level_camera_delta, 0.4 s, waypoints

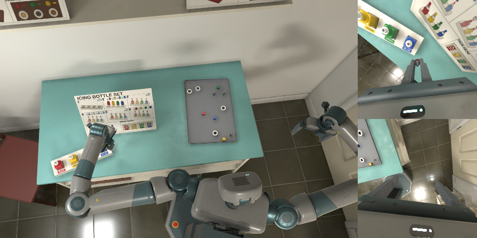R 672 1340 438, 0 100 0, 96 0 -27, 128. L -348 1527 430, 1 100 0, 48 0 88, 17. Base. Camera 1659, 2 93 36, 100 -2 0

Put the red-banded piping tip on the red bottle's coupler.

R500500500500500500500 L344484452500488501483 B500500500
